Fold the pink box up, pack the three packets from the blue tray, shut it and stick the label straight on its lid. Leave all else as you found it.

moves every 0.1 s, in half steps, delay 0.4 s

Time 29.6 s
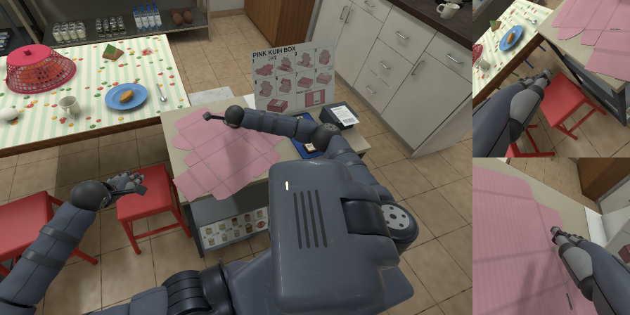C554 R507703427499600490508510599029t555604574i526641600m505654602r482645597l460623585e583651381 L429680336505600492518491402028t555396574i526359601m504347602r482355598l460377585e408634240

L489530514503486488500e503560507
L499536521502490486500e503560516
L507536523501492488500e504558522
L517532532501494488500
L525532539501496488500e503552545
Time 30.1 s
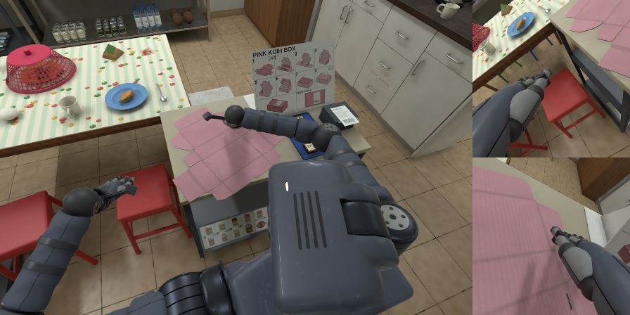C554 R507703427499600490508510599029t555604574i526641600m505654602r482645597l460623585e583651382 L424685337514599495530491405028t555396574i526359601m504347602r482355598l460377585e409644237

L533530546500500491500e502548552
L541526554500504491500e504544560
L549518557499508494500e503532567
R500500500 L554514559501508497500e505526571
L559508560500510500500e505518575
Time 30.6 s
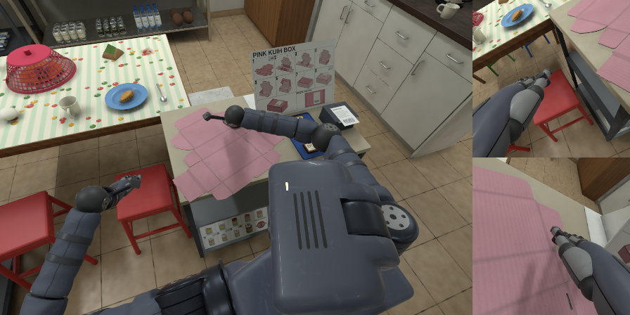C554 R507703427499600490508510599029t555604574i526641600m505654602r482645597l460623585e583651382 L429696347527596497534487407028t555396574i526359600m504347602r482355598l460377585e410663248

L561504560499512503500e506508579
L558498557499512507500e506498579
L558494552500512509500e507492576
L553492548501512511500e510486573
L549490543501512513500e512482567
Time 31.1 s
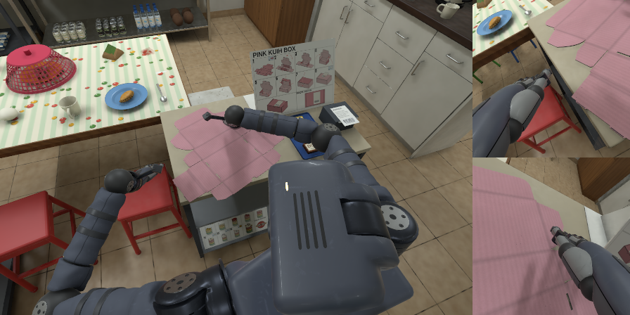C554 R507703427499600490508510599029t555604574i526641600m505654602r482645597l460623585e583651382 L444699363528596493525486404028t555396574i526359600m504347602r482355598l460377585e412669269

L543488539501512515500e510474564
L539486535501510515500e509470557
L532486529502508514500e510470549
L525488524502508514500e510474540
L518490520501506513500e509478533
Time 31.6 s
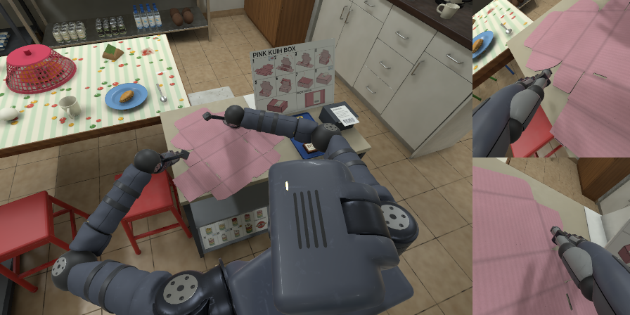C554 R507703427499600490508510599029t555604574i526641600m505654602r482645597l460623585e583651382 L458697376516598490515487402028t555396574i526359600m504347602r482355598l460377585e414664288

L514490516501504511500e508482527
L512492512502504508500e505482520
L506496508
L504498503
L500498500500500500500
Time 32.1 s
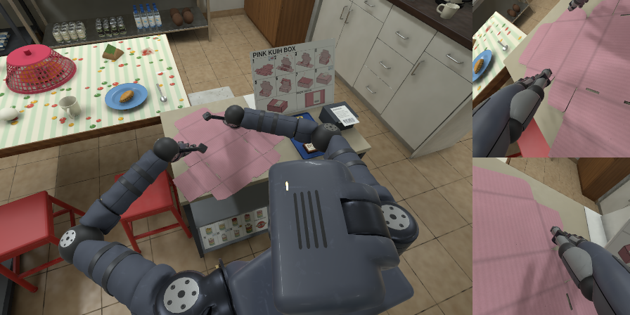C554 R507703427499600490508510599029t555604574i526641600m505654602r482645597l460623585e583651382 L463694382504599490511489401029t555396574i526359600m504347602r482355598l460377585e416659298

hold
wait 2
R500514500 L502520499
R499526498 L502540499
R499528498i500500499 L500548500
R500522500 L500546500
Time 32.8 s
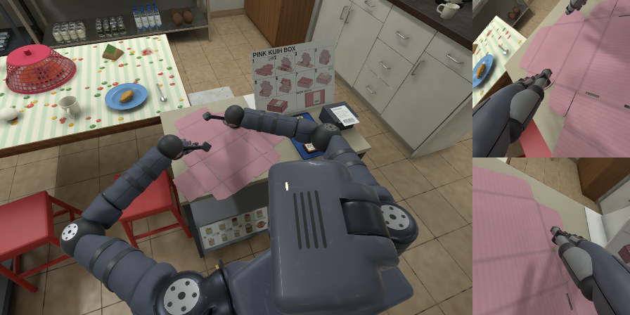C554 R507703427499600490508510599029t555604574i526641600m505654602r482645597l460623585e583651382 L464693384501600490509490401029t555396574i526359600m504347602r482355598l460377585e417656301

R500516500500502500500 L501544497
R502514499i501504495 L500538500501500502500i500498497
R501516497e500500500 L500530500
R501518497i501504495 L501522502
R500514496i501503495 L504518503
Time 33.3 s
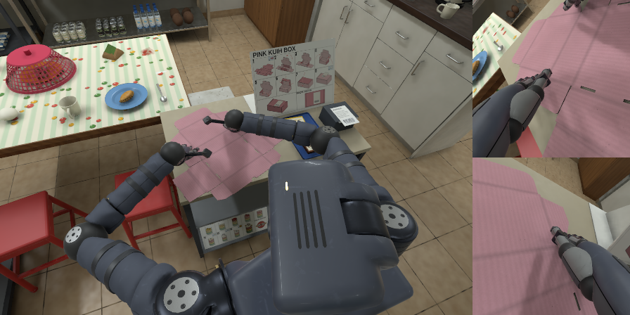C554 R507708427499600490507510599028t555604574i526639602m505654602r482645597l460623585e583654381 L465703384501600490509490401029t555396574i526359600m504347602r482355598l460377585e418660299

R498512490m500499501 L508514503i501497496m501500500
R494510487i501502496m499497503 L515512504m501501501
R493508486i501498501 L518510505i502498496
Ri501500497m500496505r500499502 L514510502i503498496
R498508496i501497501 Li503498496m504501502
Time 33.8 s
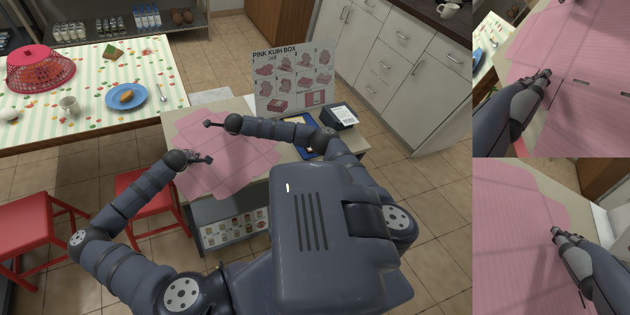C554 R507710426499600492508508599031t555604574i526643598m505656599r482645597l460623585e582655381 L465710384500600492510492401029t555396574i526359600m504346601r482355598l460377585e418664299

Ri501499498m501496505r500498502 Li503499496m505502502
Ri501500497m501494506r501498503 Li503499496m506502503
R500508496i500501497m501494507 Li502502499m506503503
R506506480i500501501m501493507 L505504497i501500500m506504504
R513504463m501494507r501498502 L506500490i499501503
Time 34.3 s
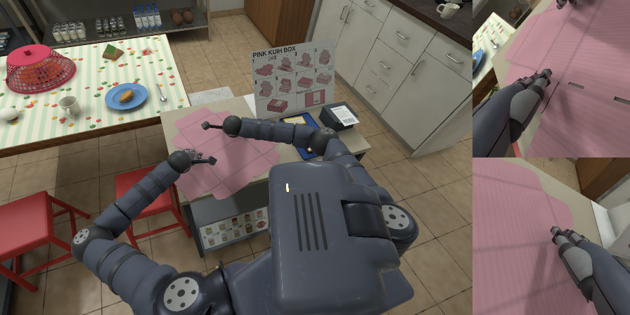C554 R505710424499600492508508599031t555604574i527644596m504656599r482646596l460623585e582655381 L467710384500600493511493401030t555396574i525357598m501345600r482355598l460377585e419665300

R517504452i499499504r500498502 L503500483m503504505
R518504449m500494507r500498502 L501502478
R517506448m499494507 L499504474m501504505
R516506446m499494507e522502501 L499504474i499500500m500505506
R516508446r500500499 L501504473m500506507
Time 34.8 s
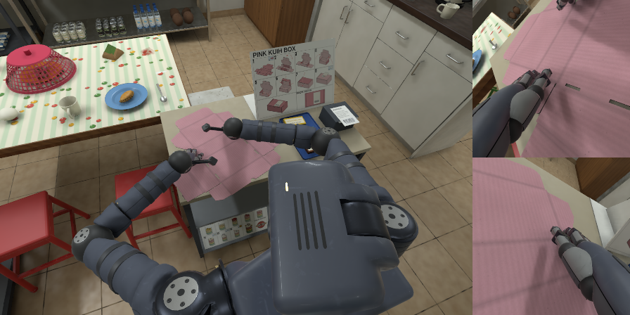C554 R507710419499600493508507599031t555604574i527644595m505655600r482645598l460623585e586656381 L468710383500600492510492401030t555396574i528357596m506345599r482355598l460377585e419665299

R516508448 L501504475m499506507
R516508448r500501498 L501504478
R515508447m498494507r500501497 L500504480m499506507
R514508449r500501497 L500504482e494494492
R513508456m498494507r500502496 L501506484m499506506e495494494
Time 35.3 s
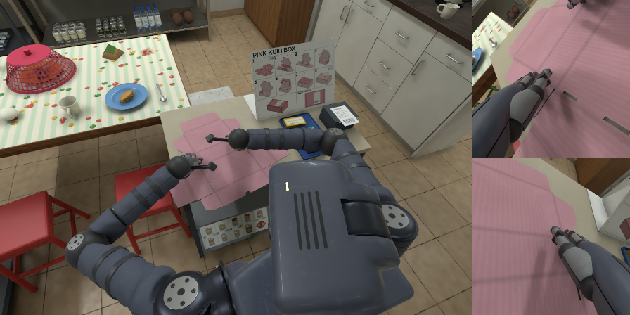C554 R512710406499600493508507599030t555604574i527643597m505654602r483643600l460623585e591657381 L468710377500600492510492401030t555396574i527357597m506345600r482355598l460377585e417665295

R508508474m498493507r500503494 L501506488m499505506e496494497
R504508489m499492507r500504493 Lm498505506e500500500
Rr500505492 Lm499506507
Rm499493507r500505491 Lm499507507
Rm499493508r499505492 Lm499508508
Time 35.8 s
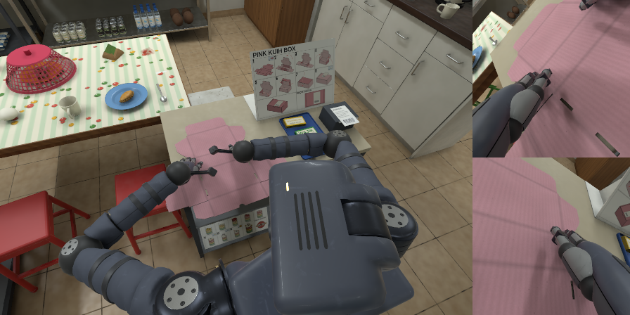C554 R515710394499600493508507599030t555604574i527643597m505654601r483643600l460623585e594658381 L468710373500600492509492401030t555396574i526357597m506346601r482355598l460377585e415664292

Rm499492508r499502497 Lm499507506
R501492497m499493508r499500500 L496490497
R499468498 L491468500495500498500m499506506
R500456482493492499500m499494506 L483450501496496486500
R502458453492482497500m500502498e505472506 L472442502500492471500m500498499
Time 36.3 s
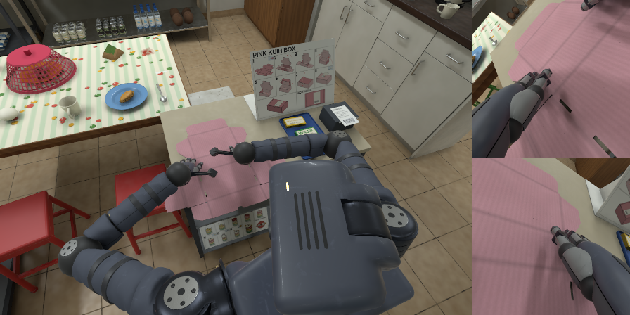C554 R515710393499600492508508599030t555604574i527643597m504654601r483647595l460623585e594659381 L469710372500600492509493401030t555396574i526357597m505346601r482355598l460377585e415664292

R504470429489474496500m501506494e506482504 L463444502502488457500m501495496
R506480413488468497500e507494501 L459450502503486445500m501495495
R507486408488466497500m501503496 L457456503503484441500
R507486408488466497500 L457458503503484441500
R505486407487464495500m500501499e491480504 L458458504502484439500
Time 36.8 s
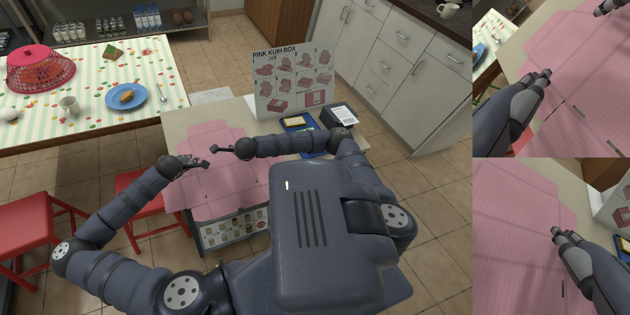C554 R515702386502599488499512599027t555604574i526643597m503648607r482646596l460623585e595654382 L465699372515598492512490401028t555396574i526357597m504351606r482355598l460377585e411659286

R505488407487464495500e482470504 L458462504502484439500
R505488407487466495500e480478505 L461466505500484440500
R507488406487466495500 L462472509496484440500
R507490412488468497500 L467476514492484440500
R505494418489470496500 L467482515487484440500
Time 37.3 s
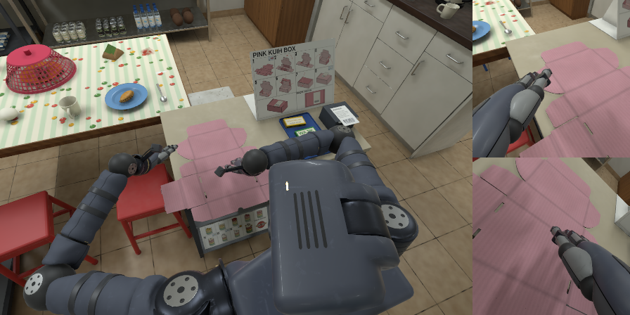C554 R517697361510597479468524592030t555604574i526643597m504654602r482646596l460623585e593650382 L455686374566575500519484403029t555396574i526357597m505347602r482355598l460377585e408658271

R504510438492478497500 L469486519485486441500
R504530463496488500500 L470490521483488441500
R503536483 L475496523480488443500e511522524
R502528495r500501499 L477502526476490445500
R500520500 L478504528474492446500
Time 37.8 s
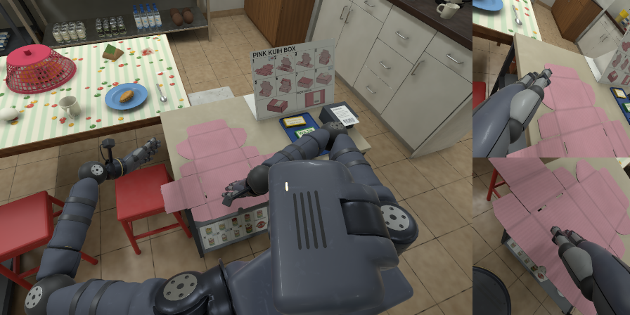C554 R519695337521594474444534575030t556604574i527643597m504654602r482646596l460623585e585651382 L446678377595529510520466408030t555396574i526357597m505347602r482355598l460377585e410664270

R501516502 L479508530474492444500
R501516502499500498500m500500499 L480510532472492445500e525538535
R501516502 L481510531471494447500e534548535
R500514500m500499500 L483510530471496447500e538548533
Rm500499501 L484510527473494448500e536542529
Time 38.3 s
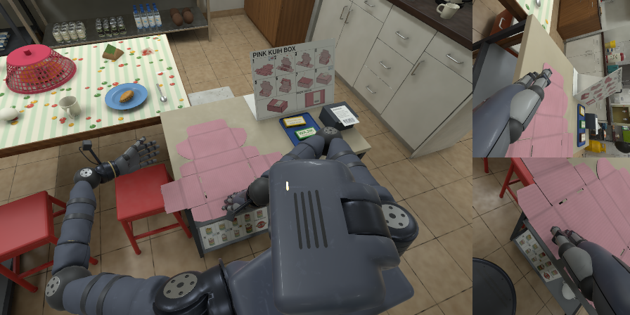C554 R520702333522594473441535573030t555604574i526643597m504654602r482647596l460623585e585655381 L439675384597484518506443418030t555396574i526357597m505347602r482355598l460377585e413670276

R500502500m500500501 L487508524478494457500e528532522
L491506518483496468500e521522517
Rm500499502 L502506519487502477500e519516522
L515512526488506484500e520508533
Rm500499501 L529516533488510488500e521500541
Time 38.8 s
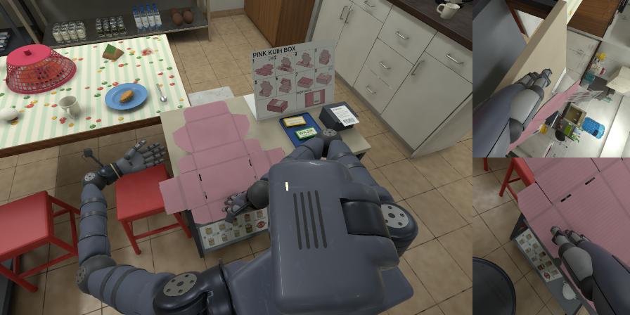C554 R520705333522594473441535573030t556604574i526643597m505654600r482647595l460623585e586657381 L433677393577445533476428435030t555396574i526357597m505347602r482355598l460377585e422681286

Rm500498501 L544514537489514490500
L557510537492516493500
L565504536496516497500
Rm499498503 L570502531498514501500
L572500526499514503500
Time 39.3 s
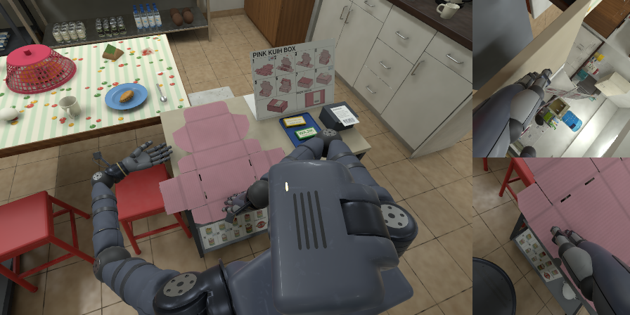C554 R520705333522594473441535573030t555604574i526643597m505654602r482647595l460623585e586657381 L436679400565435539457426448030t555396574i526357597m505347602r482355598l460377585e429684296

L567500519500512500500
L556498516500510500500
L536500510500506500500
L515500504
hold
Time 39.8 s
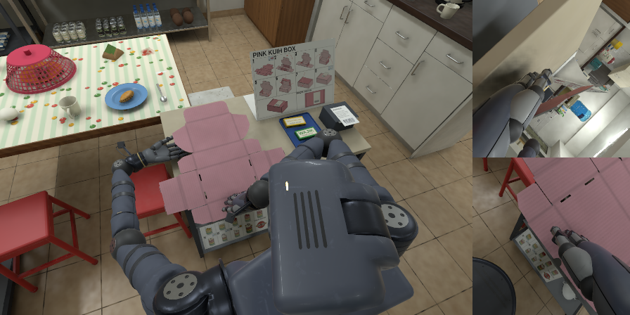C554 R520705333522594473441535573030t556604574i526643597m504654601r482647595l460623585e586657381 L453681408568435532450426456030t555396574i526357597m505347602r482355598l460377585e435684305

hold
hold
L499490498506502499500
R500498500 L500482496514504496500
R499484503 L500480496514504493500
